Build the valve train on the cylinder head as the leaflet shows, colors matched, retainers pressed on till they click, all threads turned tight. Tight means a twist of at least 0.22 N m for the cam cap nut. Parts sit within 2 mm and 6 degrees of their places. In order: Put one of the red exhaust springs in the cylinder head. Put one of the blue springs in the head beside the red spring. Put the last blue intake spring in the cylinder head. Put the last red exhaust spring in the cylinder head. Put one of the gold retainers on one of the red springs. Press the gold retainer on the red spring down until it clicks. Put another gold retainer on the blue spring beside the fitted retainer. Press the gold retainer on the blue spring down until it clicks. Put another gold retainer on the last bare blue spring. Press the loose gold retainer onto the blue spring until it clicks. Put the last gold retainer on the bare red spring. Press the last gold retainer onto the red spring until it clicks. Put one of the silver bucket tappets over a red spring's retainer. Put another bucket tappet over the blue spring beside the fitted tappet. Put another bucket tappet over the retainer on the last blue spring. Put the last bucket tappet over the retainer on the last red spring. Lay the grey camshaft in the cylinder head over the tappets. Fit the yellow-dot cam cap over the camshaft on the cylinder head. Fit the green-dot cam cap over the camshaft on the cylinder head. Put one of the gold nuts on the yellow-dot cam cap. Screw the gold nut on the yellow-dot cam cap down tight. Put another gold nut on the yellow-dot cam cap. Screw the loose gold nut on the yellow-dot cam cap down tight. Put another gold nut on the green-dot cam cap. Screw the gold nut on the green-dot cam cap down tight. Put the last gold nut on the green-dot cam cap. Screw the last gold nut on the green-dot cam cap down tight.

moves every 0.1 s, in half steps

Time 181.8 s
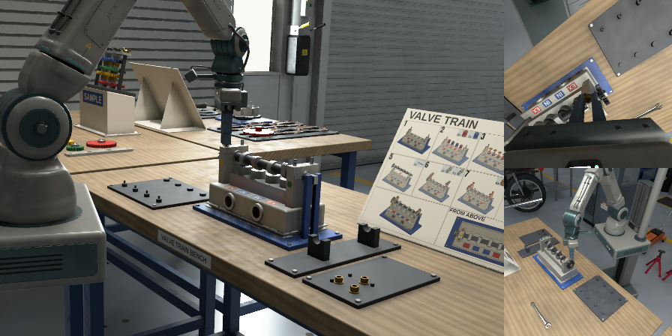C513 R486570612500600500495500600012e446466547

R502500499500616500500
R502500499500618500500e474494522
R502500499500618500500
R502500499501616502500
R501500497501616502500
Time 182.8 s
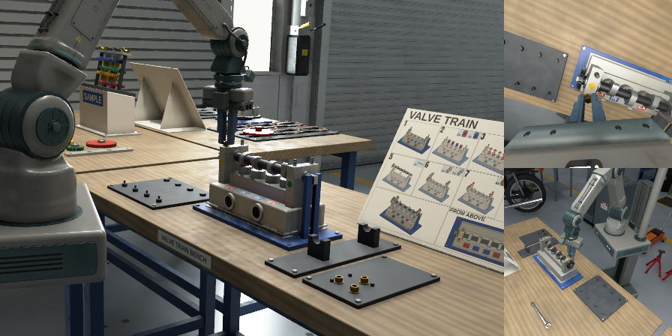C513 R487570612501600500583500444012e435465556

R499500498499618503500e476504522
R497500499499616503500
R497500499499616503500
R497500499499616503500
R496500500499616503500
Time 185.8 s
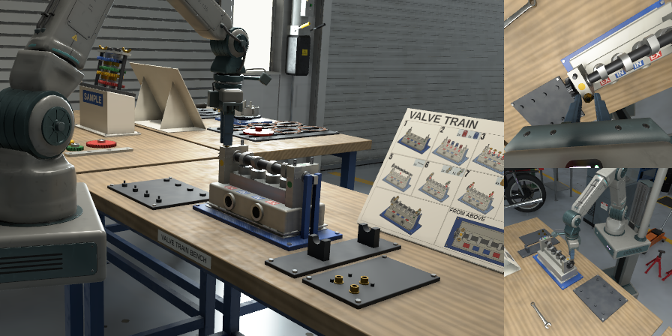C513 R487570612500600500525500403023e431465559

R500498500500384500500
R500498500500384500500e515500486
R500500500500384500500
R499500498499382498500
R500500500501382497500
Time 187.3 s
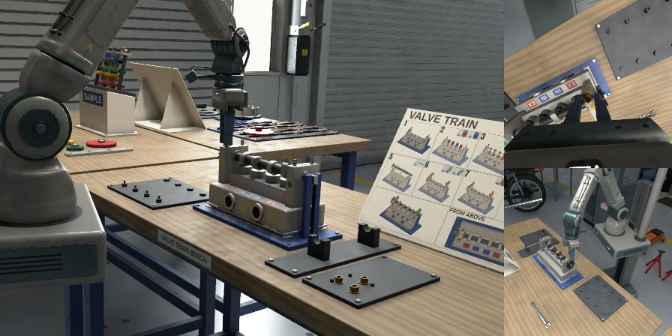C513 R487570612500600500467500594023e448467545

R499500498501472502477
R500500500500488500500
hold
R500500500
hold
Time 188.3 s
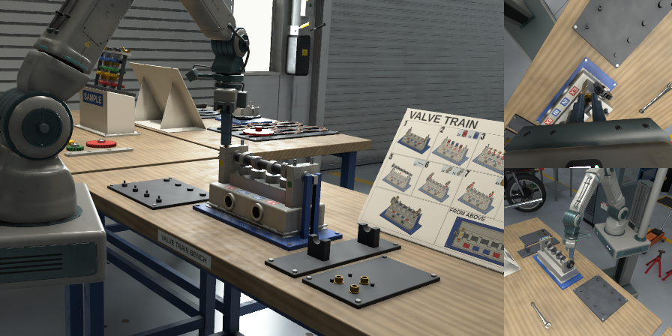C513 R487570612500600500513500599012e445466548

R500500500500610500500
R500500500500610500500
R500500500500610500500
R500500500500610500500
R500500500501610502500
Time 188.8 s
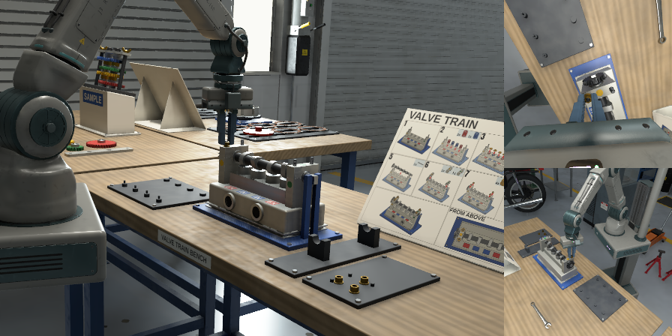C513 R487570612501600500596499528012e440465552

R500500500499610503500
R499500498499610503500e478502521
R497500499499610503500
R497500499498610501500
R497500499498610501500
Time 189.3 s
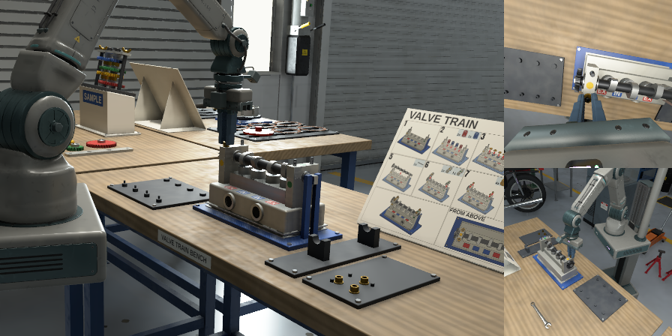C513 R487570612501600500573499431012e434465557

R497500499499610503500
R497500499501610502500
R498500501501610502500
R498500501499610503500
R498500501499610503500
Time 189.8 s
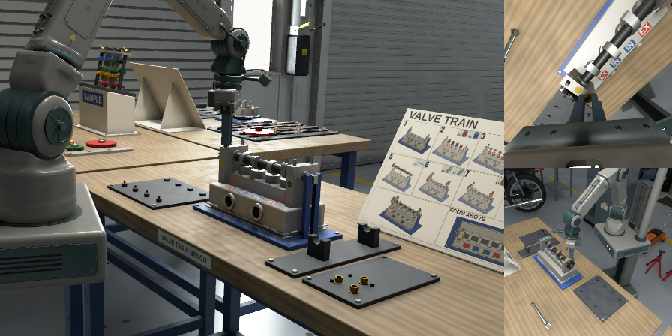C513 R487570611500600499477499403012e429466561

R498500501501608502500e476506522
R497500502500598500500
R497500502500586500500
R497500502501574502500
R498500501501562502500
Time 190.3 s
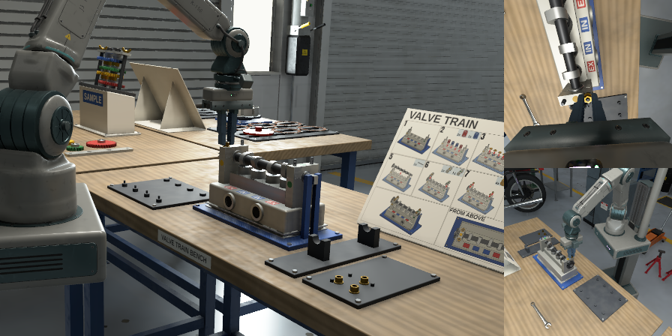C513 R487570611500600500413500450013e424467566

R498500501501546502500
R498500501500532500500
R500500500500518500500
hold
hold
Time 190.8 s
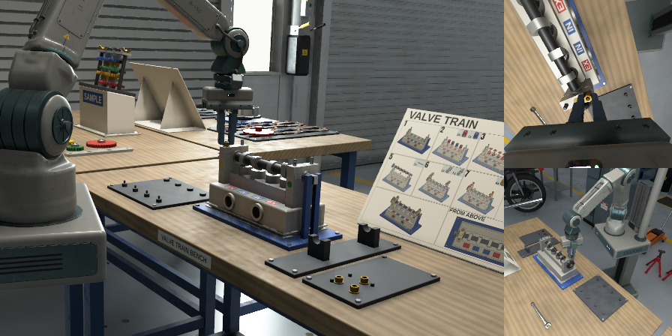C513 R487570612500600500405500468013e423468567

R499500498498502501510
hold
hold
R502500499
R502498499
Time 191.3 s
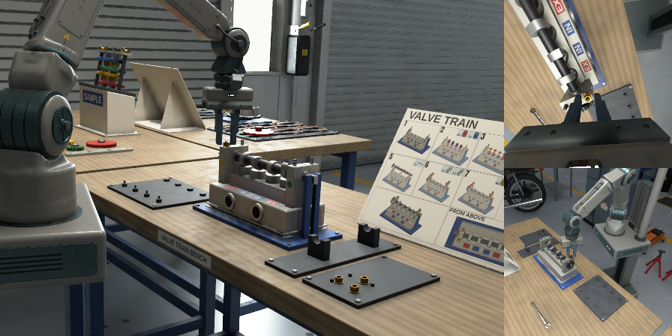C513 R487570611500600499405500469023e423468568

R500482500
R501464497
R505456490502496499500
R511458476500490500500
R521466458500484500500
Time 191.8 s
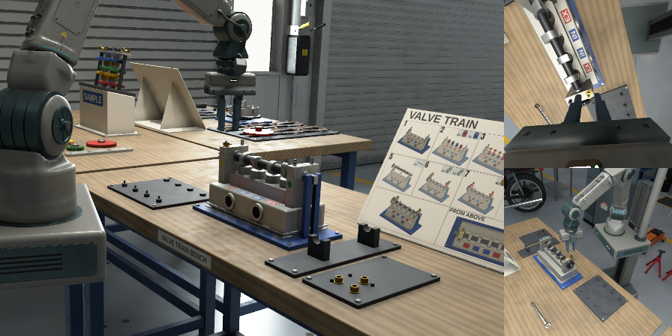C513 R488561609500600500406500466023e422465563

R529476441500476500506
R538490423500468500500
R542502414500464500500
R544512410500462500500
R544518410500462500500
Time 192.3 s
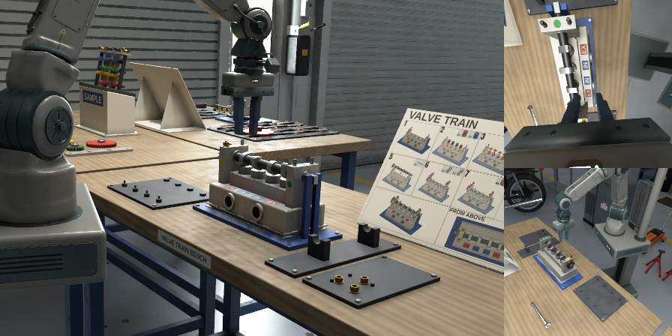C513 R499560586500600500423500437029e427461553

R544524410499462498500
R544526410499462498500
R544526410500462500500
R544528410500462500500
R544528410499462498500
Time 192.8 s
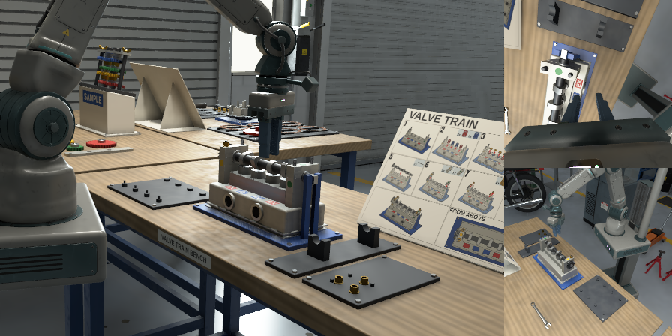C513 R511567561499600500450500413029e436461546

R544528412499462498500
R544528412500464500500
R545530411499464498500e546516482
R544530410499462498500
R542530411500462500500
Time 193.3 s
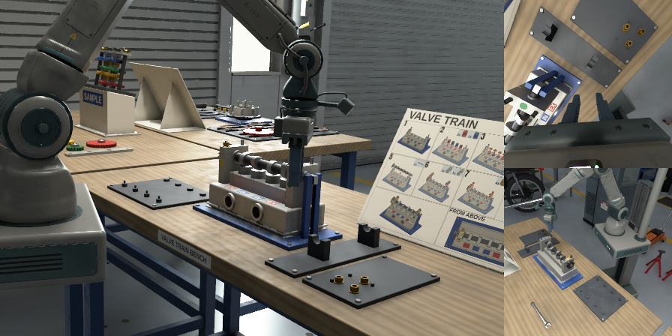C513 R522575537499600500484499401029e449465540

R544532410500464500500
R545534411499464498500
R542538414499464498500
R541542416500464500500
R539546420499466498500
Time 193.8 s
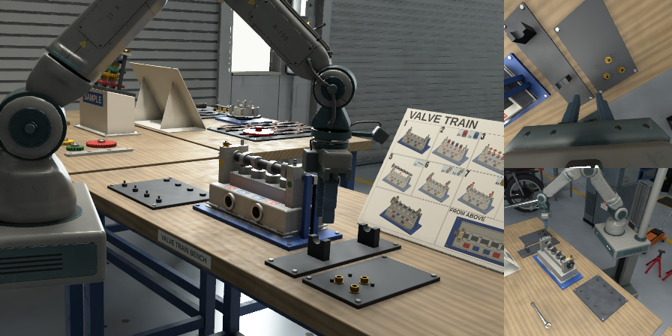C513 R534586513499600500518500402029e464472529

R535550430499470498500
R526552448499478498500
R517552468500486500500
R508540483
R501528494499498498500
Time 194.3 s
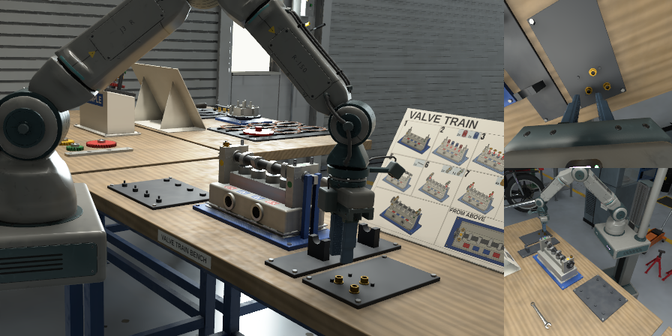C513 R539599502499600499532500405029e475481521

R502514499
R500506500500500500500
hold
hold
R500514500500496500500
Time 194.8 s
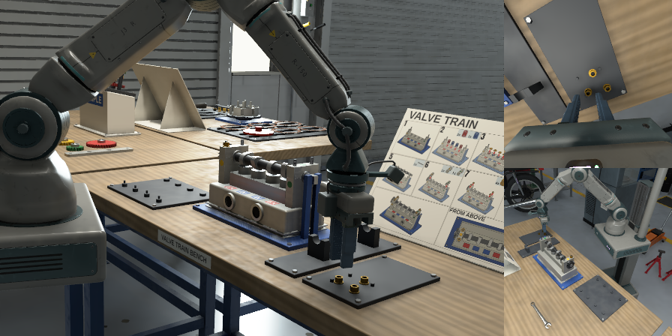C513 R539601502500600499533499406029e476482521

R500528500500492500500
R501530497
R499522498
R500514500
R500510500
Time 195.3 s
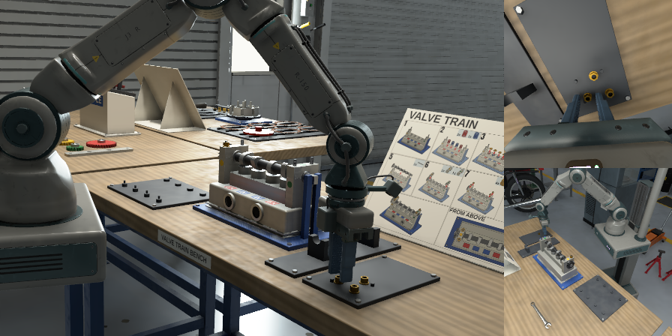C513 R539607502500600499536500407029e478486520

R500506500
hold
hold
R500500500500500500471
hold
hold
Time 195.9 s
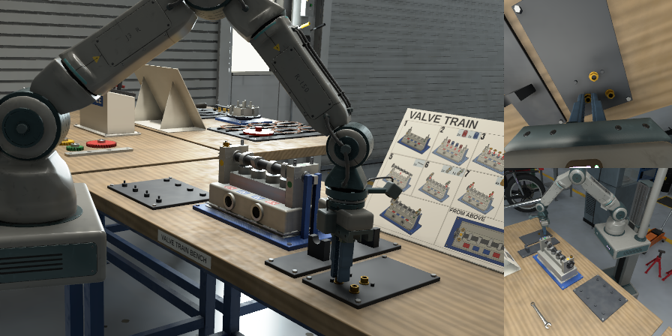C513 R539607502500600499536500407012e479486520

hold
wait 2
R500482500
R498460504500498500500
R494446513500488500500
R490440528500478500500
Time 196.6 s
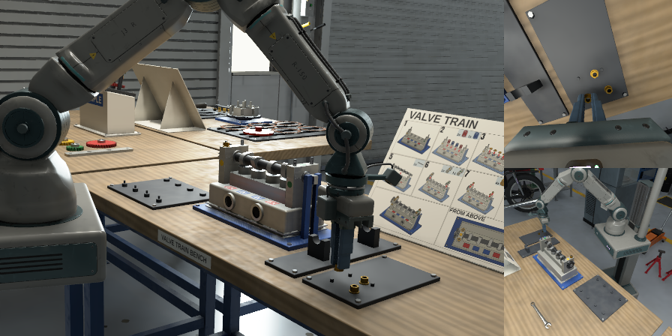C513 R538600503500600499539499408012e475482520

R483434547500464500500e455458519
R475432564500452500500
R471436576500442500500
R470440579501436502500
R468444583501434502500
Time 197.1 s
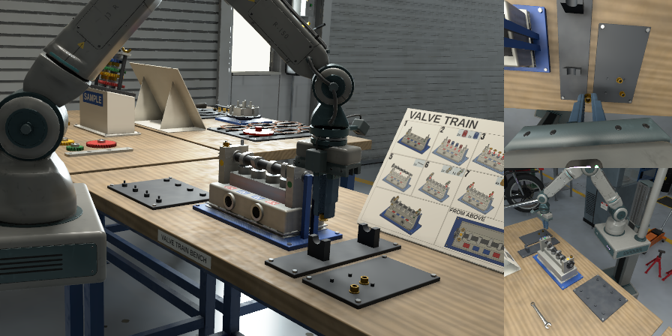C513 R533584518500600500573499431012e462470525

R468448587500434500500
R466454588500432500500
R466456588500430500500
R468458590500430500500
R464460592498430501500
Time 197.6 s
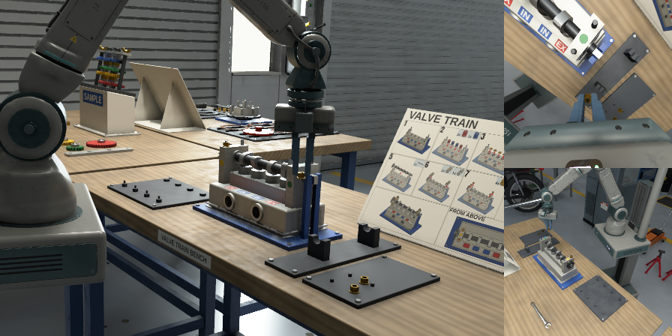C513 R523570545500600499600500496012e450463528

R464462592500428500500
R464464592501428502500
R464466592501428502500
R465470594500426500500
R465472597500426500500
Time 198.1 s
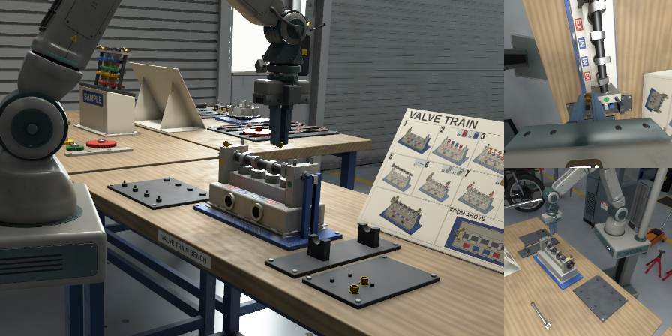C513 R514560570500600499579501561012e445461531

R465474597500426500500
R465478597501426502500
R462482596501424502500
R463488598500424500500
R465494597500424500500e512516537
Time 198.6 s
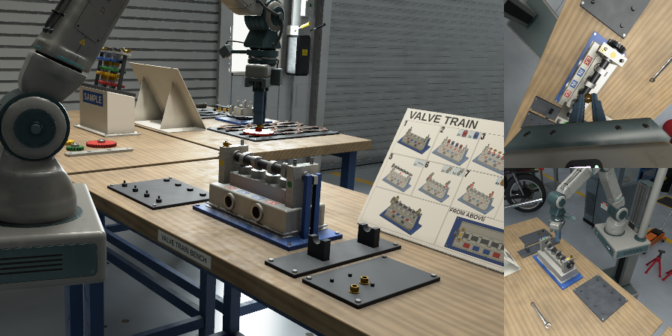C513 R504554597500600499519501598012e447464538

R465506594501428502500
R467518585501434502500
R474530567502448499500
R484538546502464499500
R492536524502480499500
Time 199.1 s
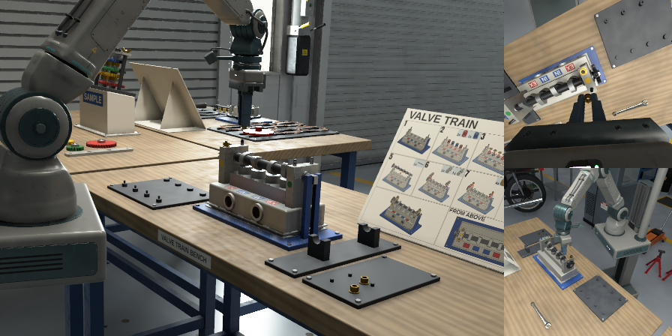C513 R496560618500600499464501593012e452470548

R498530508500492500500
R498516501
hold
hold
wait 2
R498502501
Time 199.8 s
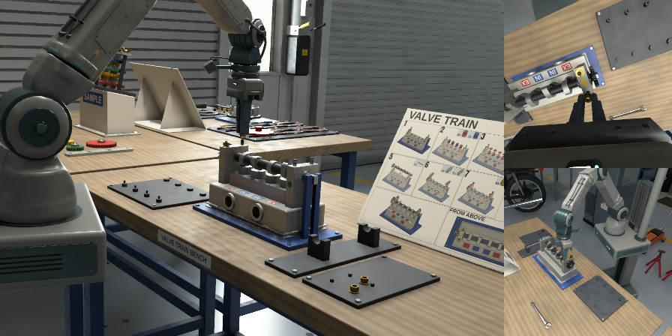C513 R496564619500600499461501592012e454472550

R497506499
R497512499
R499516498
R500512500
hold
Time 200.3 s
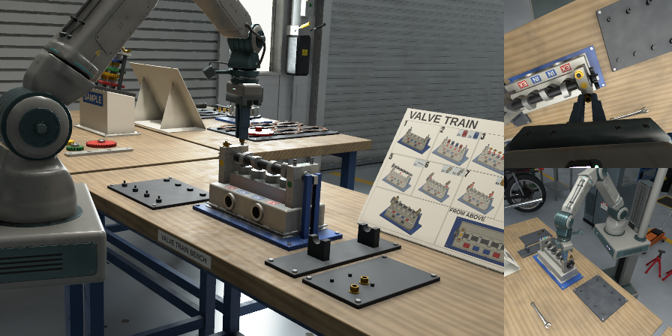C513 R496567619500600499461501592012e454472550

hold
hold
R500506500
R500512500500508500500
R501508502500548500500
R499508503500592500500
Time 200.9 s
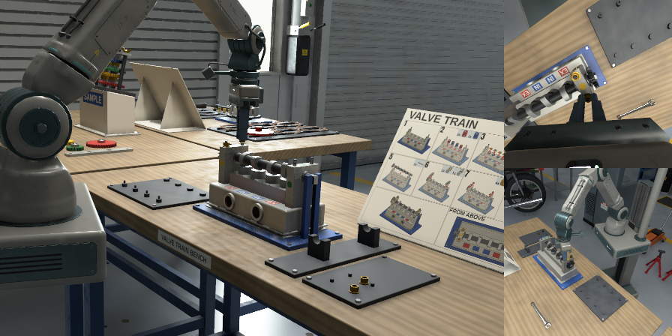C513 R496568619500600499485501599012e454472551

R499508503502614499500
R499506503500618500500
R501506502500618500500
R501506502500618500500
R501506502500620500500e474500526
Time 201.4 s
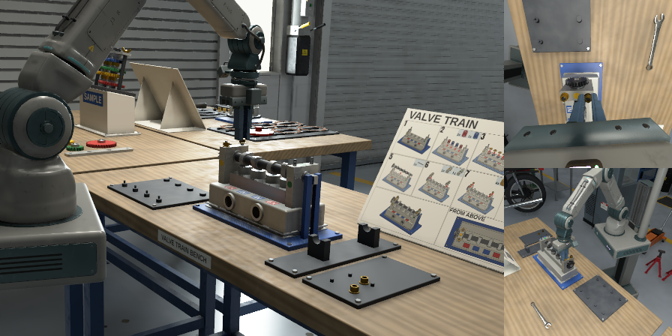C513 R496568619500600499581500558012e448471556

R501506502500620500500
R501506502500618500500
R500506500500618500500
R500506500500618500500
R500506500500618500500
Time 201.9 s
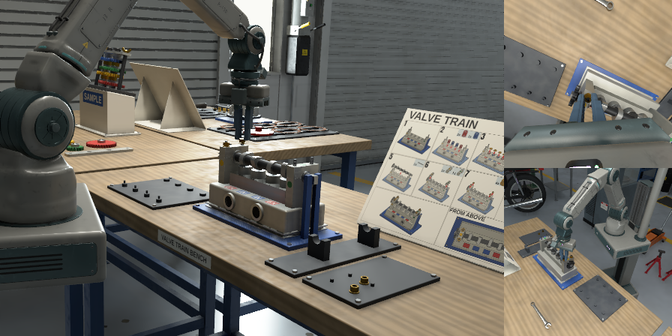C513 R496568619500600499588499453012e441471561

R500506500500620500500
R500506500500620500500
R499504498500618500500
R497504499500618500500e474506526
R497504499500618500500
